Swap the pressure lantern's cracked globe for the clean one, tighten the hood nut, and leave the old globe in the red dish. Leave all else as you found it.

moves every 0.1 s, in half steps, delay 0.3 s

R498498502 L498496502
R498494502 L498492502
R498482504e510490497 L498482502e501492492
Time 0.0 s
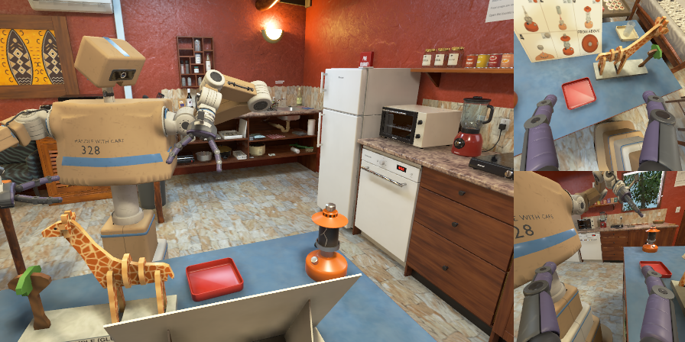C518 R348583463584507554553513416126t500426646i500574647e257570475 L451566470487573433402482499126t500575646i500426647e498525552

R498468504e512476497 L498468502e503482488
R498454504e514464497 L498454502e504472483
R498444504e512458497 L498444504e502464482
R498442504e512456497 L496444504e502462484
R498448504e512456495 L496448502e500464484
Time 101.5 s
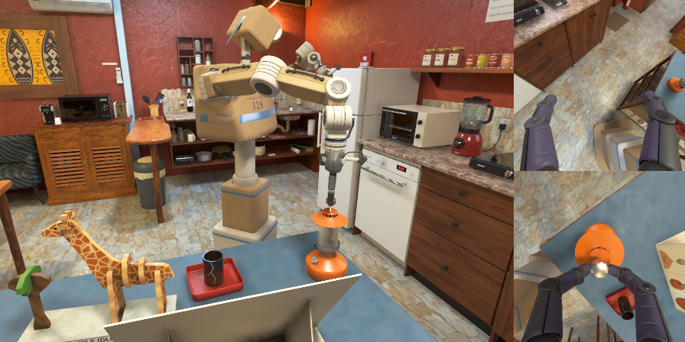C518 R551590456500600500474500404021t500481645i500518646e506505486 L600534640550573454449482416126t500575646i500426647e562500721

R496510500
hold
R496502502
hold
hold
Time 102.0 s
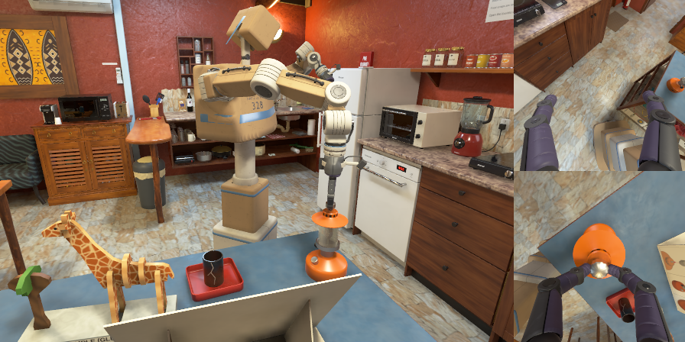C518 R551593456500600500474500404021t500481645i500518646e506507486 L600534640550573454449482416126t500575646i500426647e562500721

R494500501500534500500t500519492i500473488
R494500501500572500500t500516494i500477491
R494500503500602500500t500515494i500479492
R494500503500614500500t500513495i500481493
R494500503500622502500i500482494e515514512
R494500503500624502500t500512496i500483494
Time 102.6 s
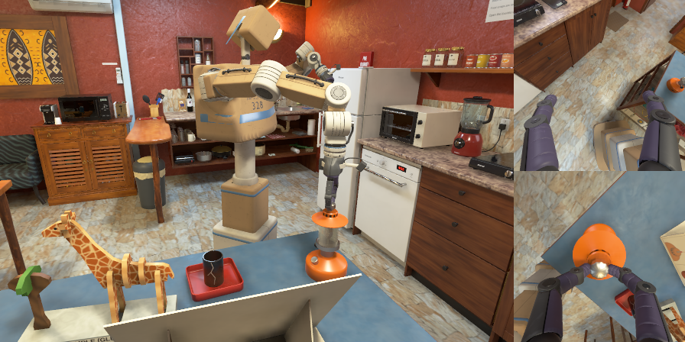C518 R551593456500600500445500416021t500481645i500518646e507509486 L600534641550573454449482416126t500575646i500426647e562500721

R494500503500624500500t500511496i500484494e507510505
R492500503500624500500e502504502
R492500503500622500500e502502504
R494500503500620500500i500485495e505506508
R494500503500620500500i500486495e505506508
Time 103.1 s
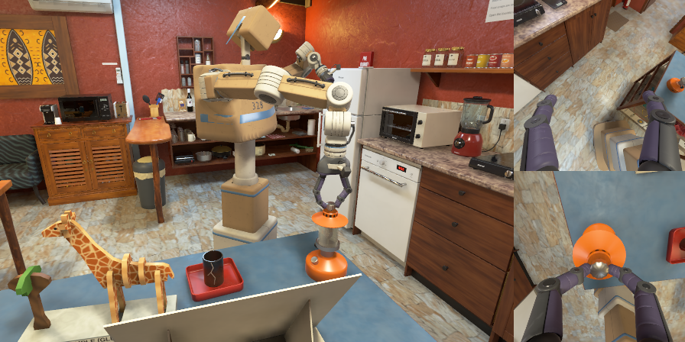C518 R551593456500600500400500508022t500480645i500518646e508511487 L600534641550573454449482416126t500575646i500426647e562500721

R494500503500622502500e509502507
R494500503500622502500
R494500503500620500500e505506506
R494500503500624500500e504502502
R494500503500622500500e504502504
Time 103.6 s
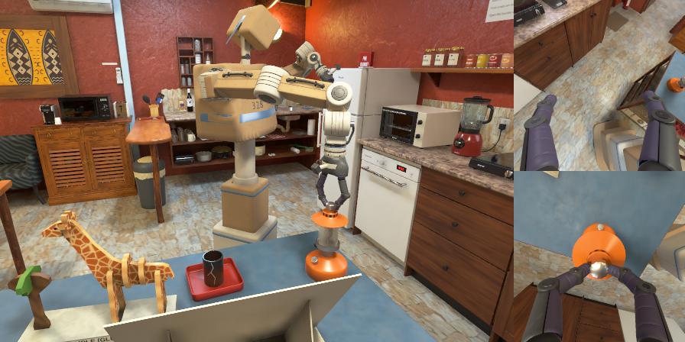C518 R552593456500600500459500591022t500480645i500518646e509511488 L600534641550573454449482416126t500575646i500426647e562500721

R494500503500620500500e507508507
R494500503500622500500e505506506
R494500503500624500500e505506508
R494500503500622500500e505506508
R494500503500622500500e505506508
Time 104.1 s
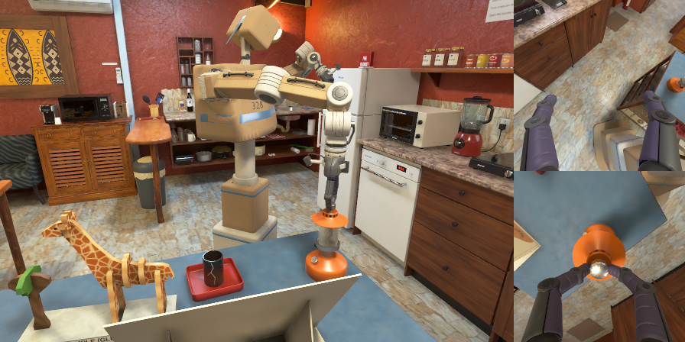C518 R552593456500600500561500579022t500480645i500519646e509512488 L600534640550573454449482416126t500575646i500426647e562500721

R494500503500622500500e503504506
R494500503500624500500e504504504
R494500503500622500500e502502504
R494500503500624500500e504504504
R494500503500622500500e505506506
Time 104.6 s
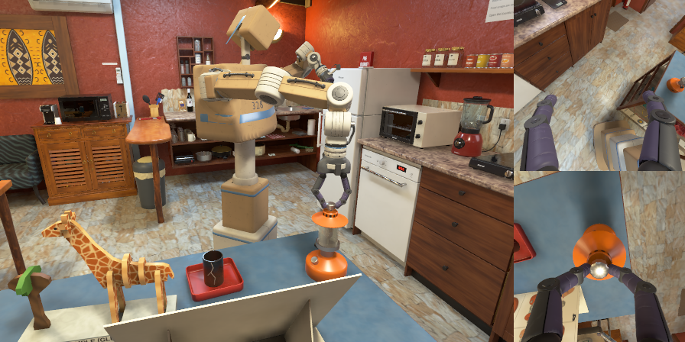C518 R552593456500600500599500485022t500480645i500519646e509512488 L600534640550573454449482416126t500575646i500426647e562500721

R494500503500622500500e507508505
R494500503500620500500t500508498i500489497
R494500503500610500500t500503499i500496499
R494500503500588500500t500499500i500501500
R494500503500556500500t500497500i500503500
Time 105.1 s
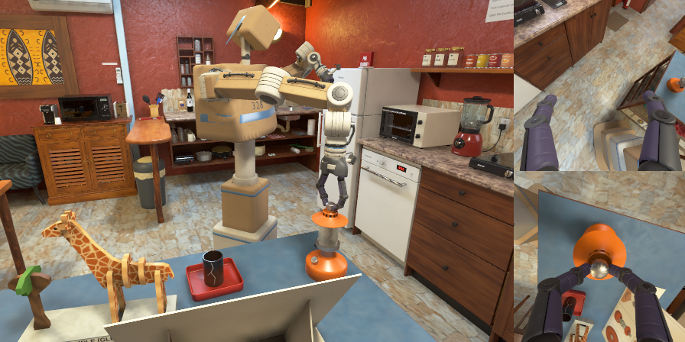C518 R551593456500600500543500410022t500480645i500519646e509512488 L600534641550573454449482416126t500575646i500426647e562500721

Rt500496500i500505500
hold
Rt500498500i500503500
Rt500498500i500502500
Ri500502500
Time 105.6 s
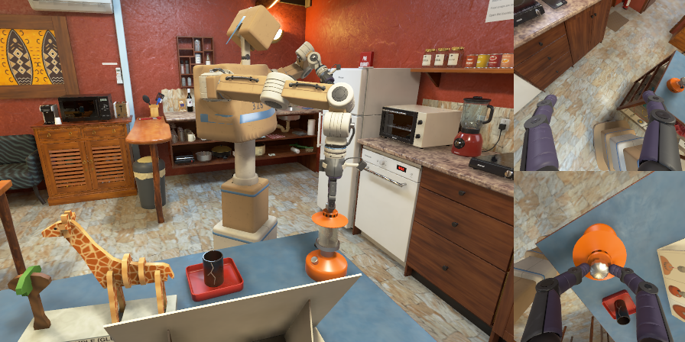C518 R552594456500600501480500402028t500477645i500522646e513516492 L600534640550573454449482416126t500575646i500426647e562500721

R494498503500482500500
R494498503500450500500
R494498503500416498500t500499500
R494496503500394498500
R494498503500382498500
